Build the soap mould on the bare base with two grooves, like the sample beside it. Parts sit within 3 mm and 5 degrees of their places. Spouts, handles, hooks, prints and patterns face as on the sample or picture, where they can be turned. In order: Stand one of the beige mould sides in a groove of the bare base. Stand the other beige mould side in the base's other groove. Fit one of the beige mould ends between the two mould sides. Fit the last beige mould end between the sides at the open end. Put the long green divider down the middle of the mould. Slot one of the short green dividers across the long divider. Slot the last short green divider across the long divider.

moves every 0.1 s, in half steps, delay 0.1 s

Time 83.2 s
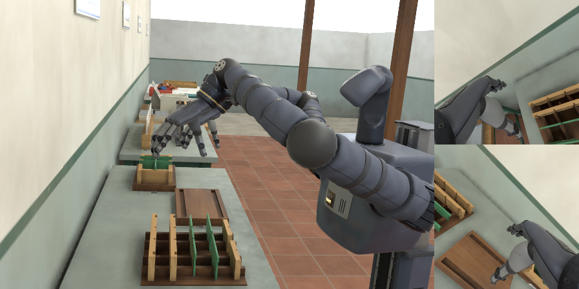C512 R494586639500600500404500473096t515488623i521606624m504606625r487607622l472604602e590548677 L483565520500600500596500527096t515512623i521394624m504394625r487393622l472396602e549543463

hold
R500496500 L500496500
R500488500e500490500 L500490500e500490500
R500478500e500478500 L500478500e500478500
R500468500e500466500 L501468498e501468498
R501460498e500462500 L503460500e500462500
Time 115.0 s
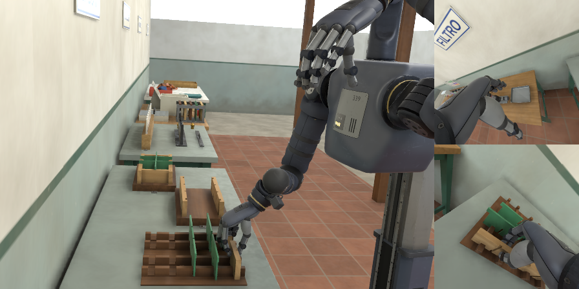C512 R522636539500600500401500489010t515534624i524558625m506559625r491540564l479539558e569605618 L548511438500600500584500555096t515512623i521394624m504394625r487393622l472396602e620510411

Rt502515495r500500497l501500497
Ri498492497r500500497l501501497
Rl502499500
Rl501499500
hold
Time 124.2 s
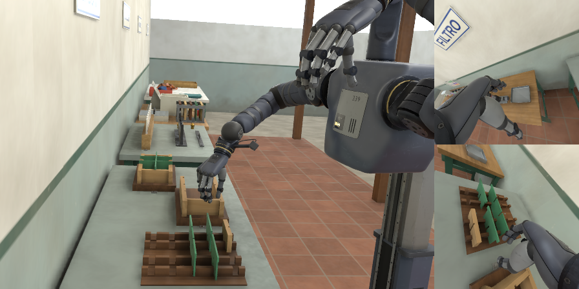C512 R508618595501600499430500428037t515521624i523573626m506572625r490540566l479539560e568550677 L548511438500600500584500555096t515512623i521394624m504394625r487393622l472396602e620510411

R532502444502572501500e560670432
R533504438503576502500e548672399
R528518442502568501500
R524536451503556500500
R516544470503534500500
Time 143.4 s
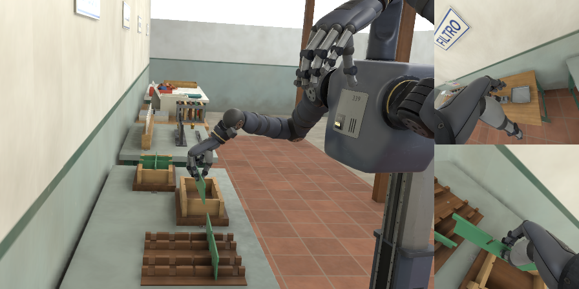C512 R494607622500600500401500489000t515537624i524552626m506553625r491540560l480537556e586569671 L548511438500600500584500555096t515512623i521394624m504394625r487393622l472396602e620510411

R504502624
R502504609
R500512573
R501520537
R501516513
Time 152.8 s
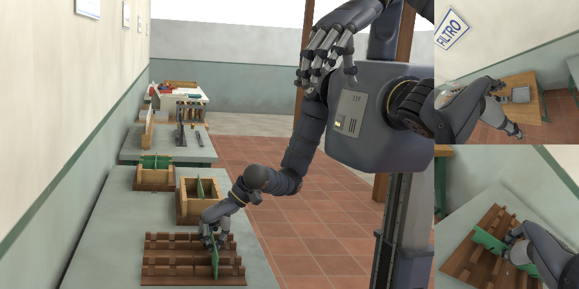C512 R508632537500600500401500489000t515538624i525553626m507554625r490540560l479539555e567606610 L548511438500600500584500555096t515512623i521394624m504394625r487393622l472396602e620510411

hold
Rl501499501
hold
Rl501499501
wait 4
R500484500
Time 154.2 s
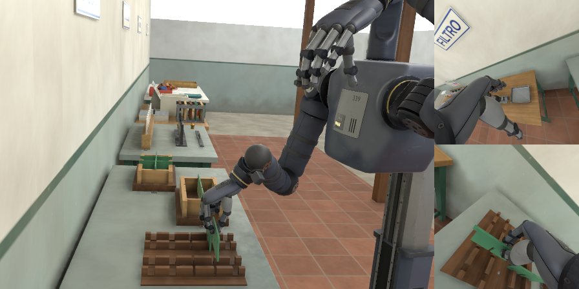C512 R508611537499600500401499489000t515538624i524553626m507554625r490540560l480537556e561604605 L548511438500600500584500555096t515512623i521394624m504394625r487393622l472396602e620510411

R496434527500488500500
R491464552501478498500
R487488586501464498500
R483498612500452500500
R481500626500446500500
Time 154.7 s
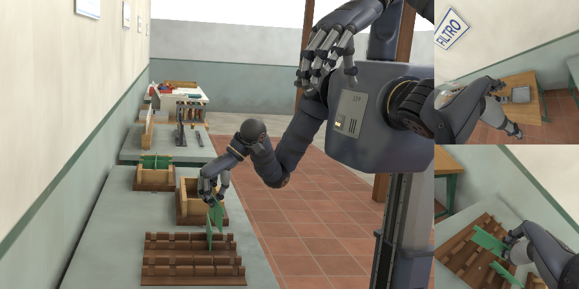C512 R505605558500600501409500459000t515538624i524553626m507554625r490540560l480537556e559600624 L548511438500600500584500555096t515512623i521394624m504394625r487393622l472396602e620510411

R481500628498444499500
R481500628498442499500
R481498628501442498500
R481498628501442498500e535402610
R480498627498442499500e533416579
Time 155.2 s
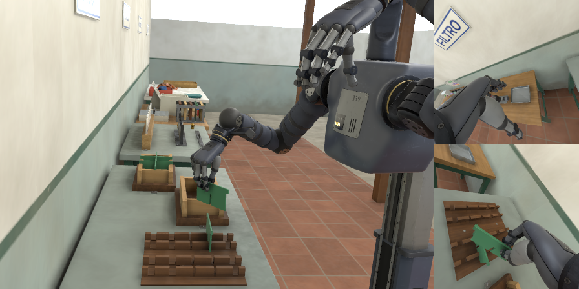C512 R499605593500600501443501418000t515538624i524553626m507554625r490540560l480537556e568577663 L548511438500600500584500555096t515512623i521394624m504394625r487393622l472396602e620510411

R479498629498444499500e521432554
R479498629500442500500e506448533
R480498627500442500500e489462519
R482500624500442500500
R484502611501448498500
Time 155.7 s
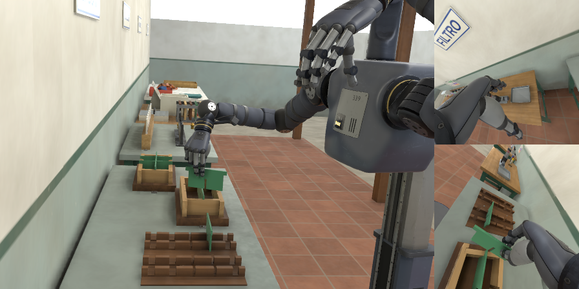C512 R493604628499600500492500400000t515538624i524553626m507554625r490540560l480537556e568563672 L548511438500600500584500555096t515512623i521394624m504394625r487393622l472396602e620510411

R486506593501456498500
R492516560501470498500
R498522528501486498500
R501516508503494500500
R502506501
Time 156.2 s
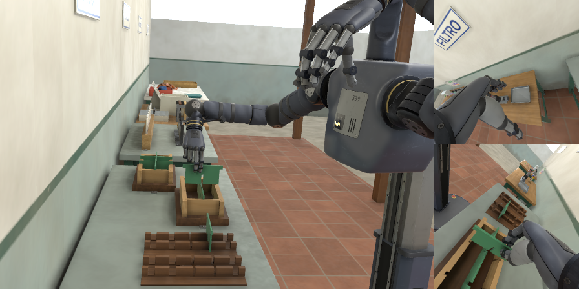C512 R492608640500600500510500401000t515538624i524553626m507554625r490540560l480537556e563560672 L548511438500600500584500555096t515512623i521394624m504394625r487393622l472396602e620510411

hold
hold
hold
R500510497496502499500
R500520497491502499500
R500526497
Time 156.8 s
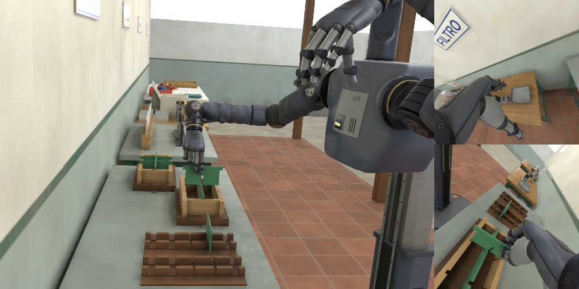C512 R492610639500600497510497401000t515538624i524553626m507554625r490540560l480537556e563562671 L548511438500600500584500555096t515512623i521394624m504394625r487393622l472396602e620510411

R500524500497500500500
R500516500
hold
hold
hold
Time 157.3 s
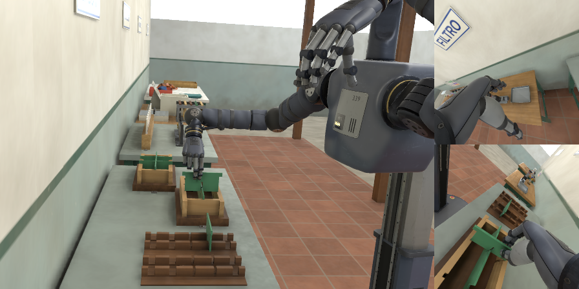C512 R492613639500600496510496401000t515538624i524553626m507554625r490540560l480537556e563564670 L548511438500600500584500555096t515512623i521394624m504394625r487393622l472396602e620510411

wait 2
R502502501
R502506501
R500508500
R500508500
R500508500
R500506500
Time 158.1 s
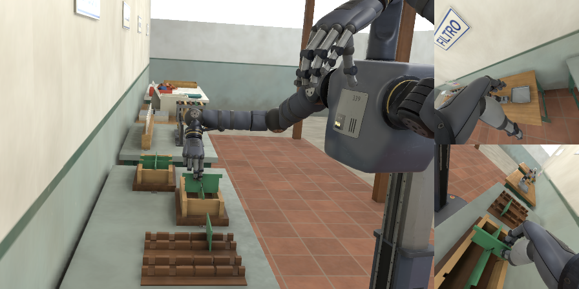C512 R492616639500600496510496401000t515538624i524553626m507554625r490540560l480537556e563565669 L548511438500600500584500555096t515512623i521394624m504394625r487393622l472396602e620510411

hold
hold
R500508500
R500516500500500497500
R500522500
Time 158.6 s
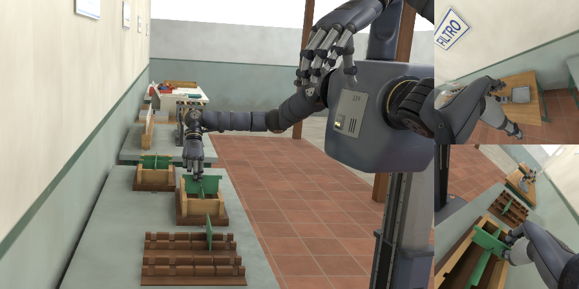C512 R492617639500600496510496401000t515538624i524553626m507554625r490540560l480537556e562566669 L548511438500600500584500555096t515512623i521394624m504394625r487393622l472396602e620510411

R500524500
R500524500
R500524500
R501526498
R502526501
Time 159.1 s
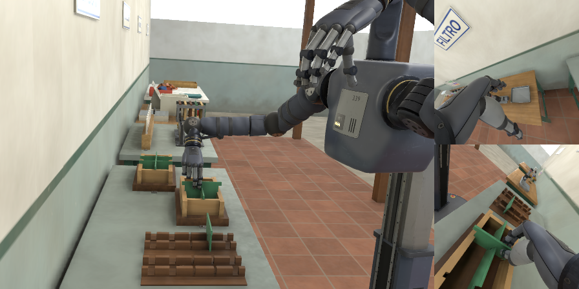C512 R492625639501600496510496401000t515538624i524553626m507554625r490540560l480537556e562569667 L548511438500600500584500555096t515512623i521394624m504394625r487393622l472396602e620510411

R500520500
R500514500
hold
hold
hold
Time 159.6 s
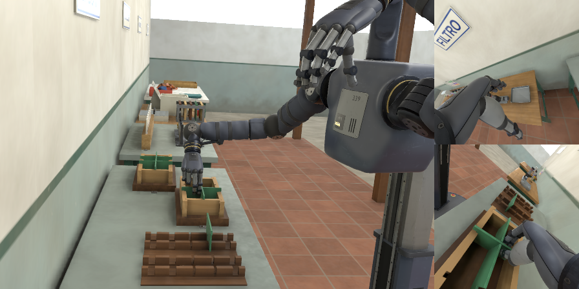C512 R492628639501600496510496401000t515538624i524553626m507554625r490540560l480537556e562570666 L548511438500600500584500555096t515512623i521394624m504394625r487393622l472396602e620510411

hold
Rt501507498i499496499m500497499l500500501
R500500500t499500500i500499500m500499500l500500501
R500498500t500498500i500501500m500501500l501500500
R500496500t500498500i500503500m500503500l501500500
R500484500t500497500i500505500m500504500
R500468500t500493500i500510500m500509500r500500502l500501501
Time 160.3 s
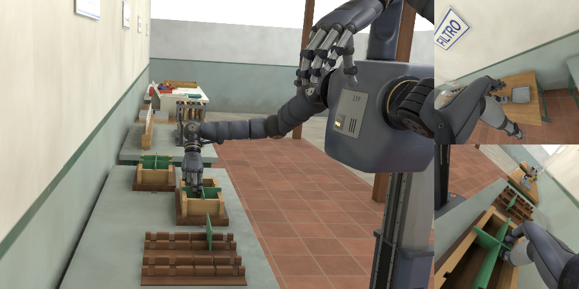C512 R492626639501600496510496401007t515535625i524557626m507557626r490540560l480537556e562569666 L548511438500600500584500555096t515512623i521394624m504394625r487393622l472396602e620510411

R501446496502502501500t500490500i500512500m500512500l499501502
R504436488502508501500l499501502
R507452466500524500500r500500502l500501502
R512476445500542500500l500501501
R516492421502560501500r500500502
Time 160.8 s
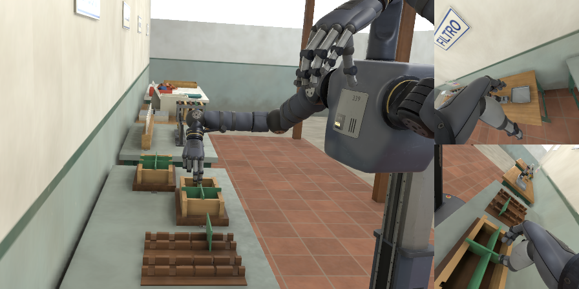C512 R493614634500600497497497400028t514526624i524568626m507568626r490540562l479538559e568566670 L548511438500600500584500555096t515512623i521394624m504394625r487393622l472396602e620510411

R520498404502572501500r500500502l500501501
R520500397500576500500
R520500397500574500500r500500502
R520500397501574498500e520550468
R520500397501576498500e511580439
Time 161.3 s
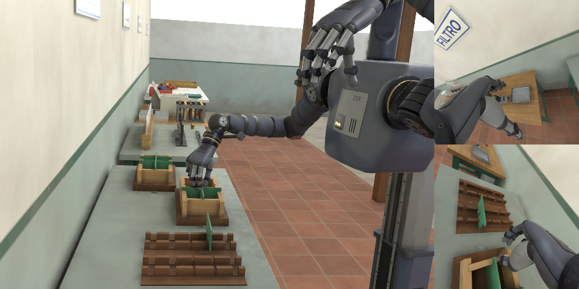C512 R499614605500600500431500428029t514525624i524569626m507569626r491540566l479539560e580574667 L548511438500600500584500555096t515512623i521394624m504394625r487393622l472396602e620510411

R518500398500578500500e499604407
R515504398500578500500e491610379
R513516411502568501500e494592376
R511534432502554501500e505566394
R506542460500532500500
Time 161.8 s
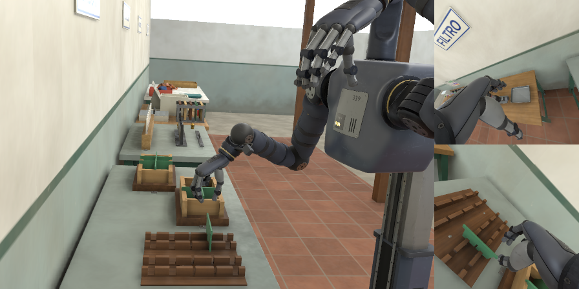C512 R503617582500600500402500479029t514525624i524569626m507569626r491540566l479539560e580599638 L548511438500600500584500555096t515512623i521394624m504394625r487393622l472396602e620510411

R503538485500514500500
R501524498
hold
hold
hold
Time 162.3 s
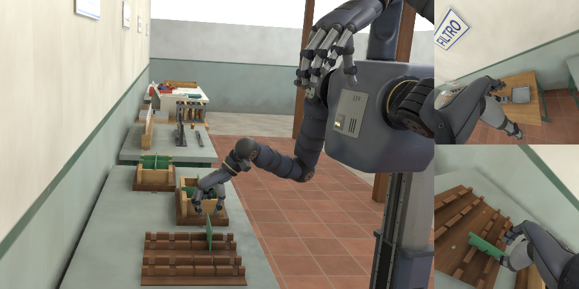C512 R504623578500600500401500490029t514525624i524569626m507569626r491540566l479539560e582601635 L548511438500600500584500555096t515512623i521394624m504394625r487393622l472396602e620510411

R500510500t501503500i500495500m500497500
R500520500t501506500i500493500m500494500
R502530501i500493500m500494500
R500534500t500505500i500493500m500494500
R500532500t500504500i500493500m500494500
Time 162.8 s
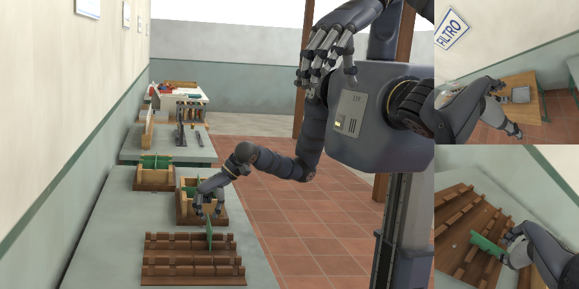C512 R504629578500600500401500490015t515531625i524560626m507562626r491540566l479539560e585601635 L548511438500600500584500555096t515512623i521394624m504394625r487393622l472396602e620510411

R501524498t500504500i500492499m500494499
R501512498t500505500i500492499m500494499
Rt500505500m500494500
Rt500501500i500499500m500495500
Rt500503499i499497499m499500500
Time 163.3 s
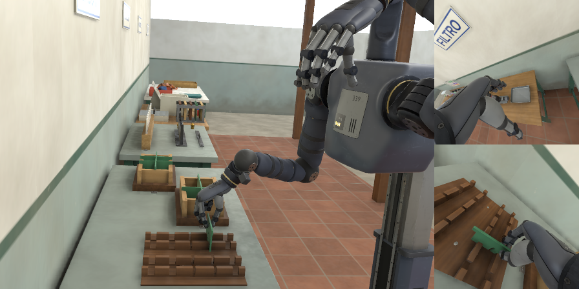C512 R504632578500600500401500490003t515535625i524553626m507553626r491540566l479539560e586601635 L548511438500600500584500555096t515512623i521394624m504394625r487393622l472396602e620510411

Rt500509497i498495498m499499498r500500499l500500498
Rt501515495i498493497m499496497r500500497l501500497
Rt501515495i498492497m500495497
Ri498491497r500500497l501501497
Rr500500497
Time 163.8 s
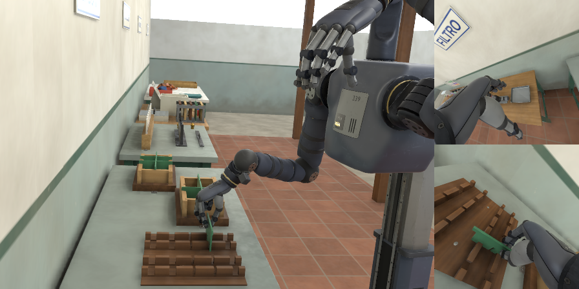C512 R504632578500600500401500490000t515537624i524552626m506553625r491540563l479539557e586601635 L548511438500600500584500555096t515512623i521394624m504394625r487393622l472396602e620510411

Rl500500498
Rr499500498l501498500
Ri498493497m499495498
hold
Rl501499501
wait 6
R500486500
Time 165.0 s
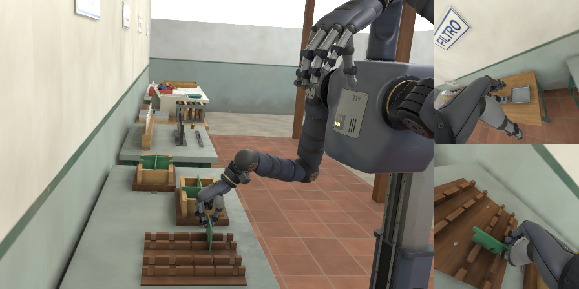C512 R504632578500600500401500490000t515537624i524552626m506553625r490540560l480537556e586601635 L548511438500600500584500555096t515512623i521394624m504394625r487393622l472396602e620510411

R500466500
R500438500
R502416501
R500406500
R499408504501498498500
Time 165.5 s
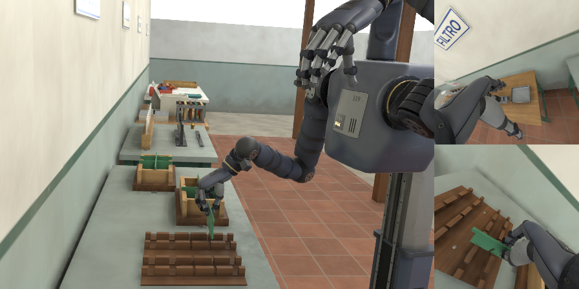C512 R504615578499600500401499490000t515537624i524552626m506553625r490540560l480537556e579601633 L548511438500600500584500555096t515512623i521394624m504394625r487393622l472396602e620510411

R496430519501488498500
R491460540500478500500
R488484570500462500500
R486496597501448498500
R483500615498438499500
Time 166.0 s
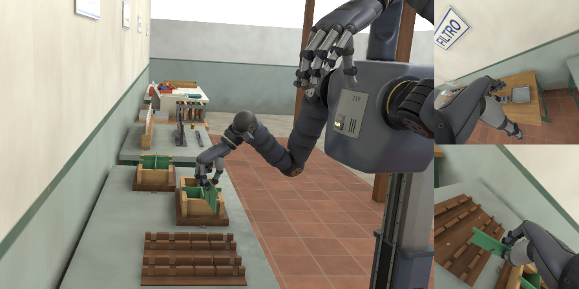C512 R502605589500600501405500468000t515537624i524552626m506553625r490540560l480537556e577592649 L548511438500600500584500555096t515512623i521394624m504394625r487393622l472396602e620510411

R480500623498432499500e535414600
R479498624498430499500e517424573
R478496623500430500500e498438552
R478496623500430500500e479448537
R479498622498430499500
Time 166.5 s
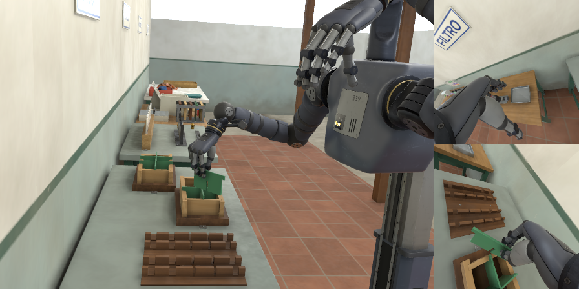C512 R495604626500600501448501414000t515537624i524552626m506553625r490540560l480537556e579573668 L548511438500600500584500555096t515512623i521394624m504394625r487393622l472396602e620510411

R479500622498430499500
R480502620500432500500
R482502607502440501500
R485504585502452501500
R492514553500470500500
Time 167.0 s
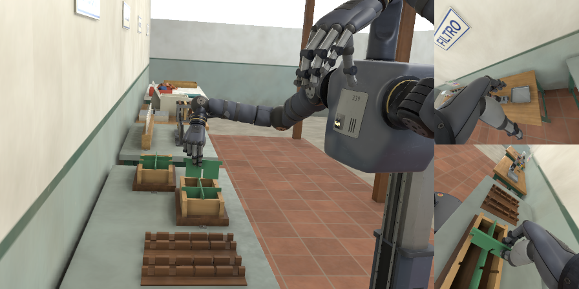C512 R490605654500600500499500400000t515537624i524552626m506553625r490540560l480537556e563560672 L548511438500600500584500555096t515512623i521394624m504394625r487393622l472396602e620510411

R497522525500486500500
R500516510503494500500
hold
hold
hold
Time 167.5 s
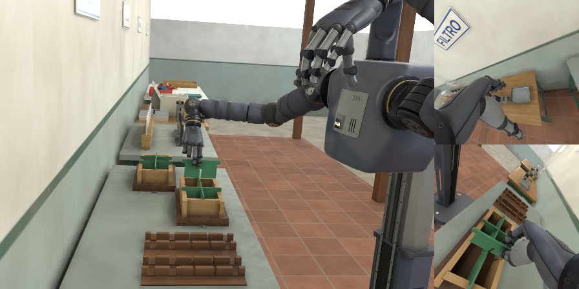C512 R490608659500600500510500401000t515537624i524552626m506553625r490540560l480537556e560559671 L548511438500600500584500555096t515512623i521394624m504394625r487393622l472396602e620510411

hold
R498504499497504498500
R498510496493506495500
R498516496496504495500
R498520499498504496500
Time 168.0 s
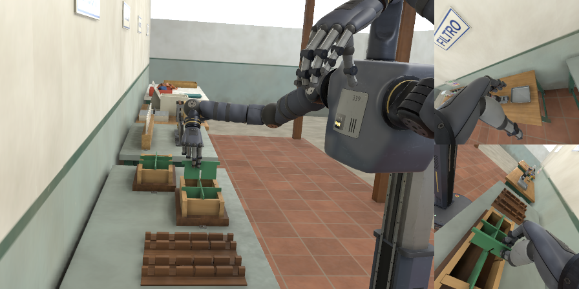C512 R490610659503600498507498400000t515537624i524552626m506553625r490540560l480537556e559561670 L548511438500600500584500555096t515512623i521394624m504394625r487393622l472396602e620510411

R500520500
R500516500
hold
R500502500
hold
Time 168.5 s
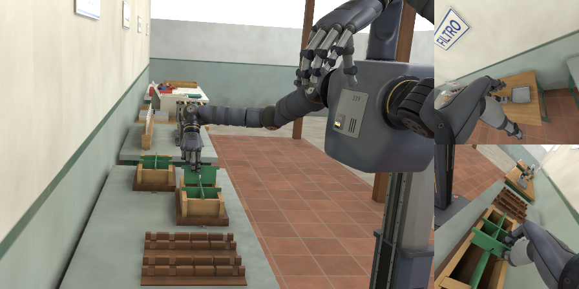C512 R489613659503600497506497400000t515537624i524552626m506553625r490540560l480537556e558562669 L548511438500600500584500555096t515512623i521394624m504394625r487393622l472396602e620510411

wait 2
R501502498
R501504498
R502506501498500499500
R502508501
R500510500
R500508500
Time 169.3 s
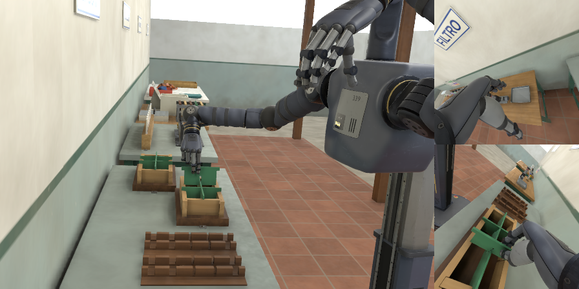C512 R490615659504600496506496400000t515537624i524552626m506553625r490540560l480537556e558563668 L548511438500600500584500555096t515512623i521394624m504394625r487393622l472396602e620510411

R500504500
hold
hold
hold
R500508500
R500516500
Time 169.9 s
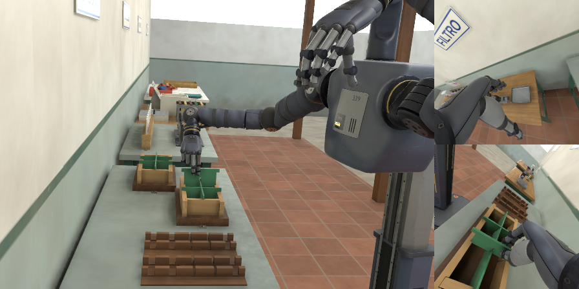C512 R490616659504600496506496400000t515537624i524552626m506553625r490540560l480537556e558564668 L548511438500600500584500555096t515512623i521394624m504394625r487393622l472396602e620510411

R500522500
R500524500
R500526500
R500526500
R500524500
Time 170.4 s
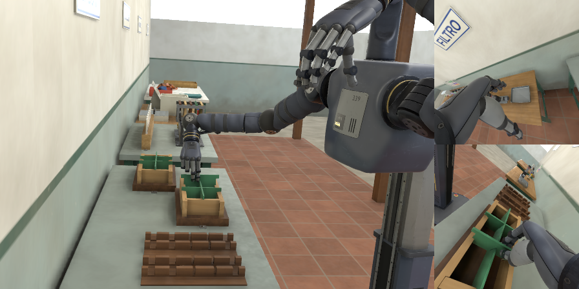C512 R489623659504600496506496400000t515537624i524552626m506553625r490540560l480537556e557566666 L548511438500600500584500555096t515512623i521394624m504394625r487393622l472396602e620510411

R500524500
R500520500
R500514500
hold
hold
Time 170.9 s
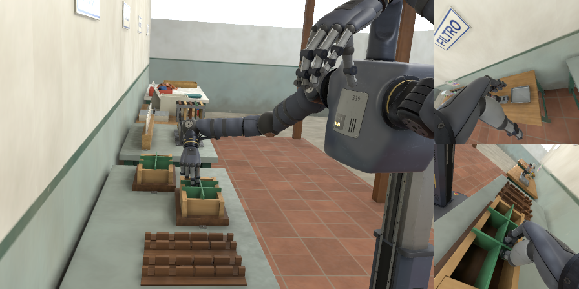C512 R489628659504600496506496400001t515537624i524552626m506553625r490540560l479537556e556568664 L548511438500600500584500555096t515512623i521394624m504394625r487393622l472396602e620510411

Rt501510497i499495498m500496498l500499501
Rt500504499i500498499m500499499
R500498500t500499500i500501500m500501500l500501500
R502496501t500498500i500502500m500502500l500501499
R502486501t500497500i500503500m500503500
R501472498t500496500i500504500m500504500l501500500
R501452498t500489500i500514500m500512500r500500502l501500502
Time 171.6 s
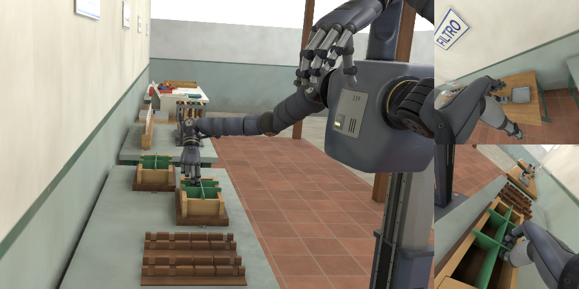C512 R490623659504600496506496400010t515532624i524557626m506558625r490540560l479537556e557567666 L548511438500600500584500555096t515512623i521394624m504394625r487393622l472396602e620510411

R505436496t500485500i500515500m500517500
R516430487502500501500t500489500i499515500
R528430478503500502500r500500502l500501501
R535436471504500505500
R537444467504500505500r500500502l500501501
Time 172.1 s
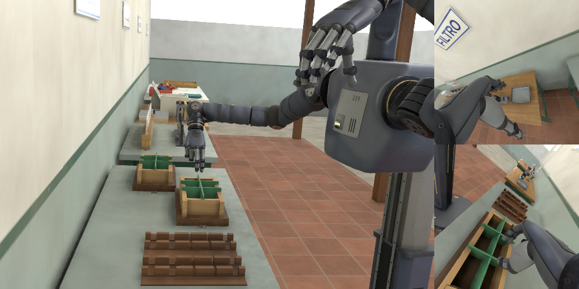C512 R495607654501600499506499400039t515520625i523574626m506574625r490540563l479538558e566561672 L548511438500600500584500555096t515512623i521394624m504394625r487393622l472396602e620510411

R530460475r500500502
R520476485500500500500r500500502l500501501e519494508
R509490494500500500500r500500502
R500496500
hold
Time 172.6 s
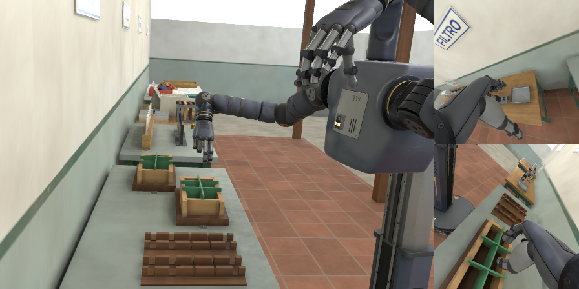C512 R499600651500600500506501400040t515519625i523574626m506574625r490540566l478539559e571559674 L548511438500600500584500555096t515512623i521394624m504394625r487393622l472396602e620510411

R500500500
hold
hold
hold
hold
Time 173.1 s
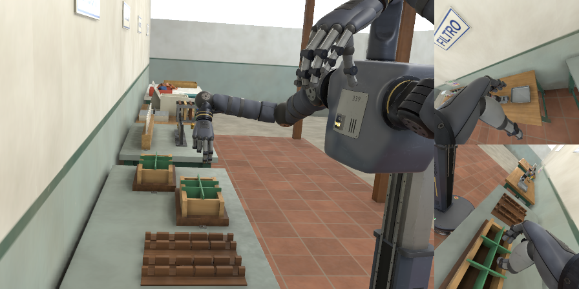C512 R499600651500600500506500400040t515519625i523574626m506574625r490540566l478539559e571559674 L548511438500600500584500555096t515512623i521394624m504394625r487393622l472396602e620510411

hold
hold
hold
hold
hold
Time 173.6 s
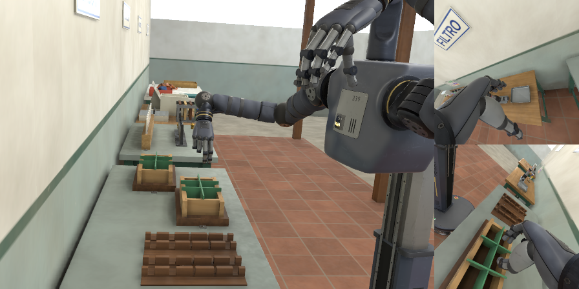C512 R499600651500600500506500400040t515519625i523574626m506574625r490540566l478539559e571559674 L548511438500600500584500555096t515512623i521394624m504394625r487393622l472396602e620510411

done
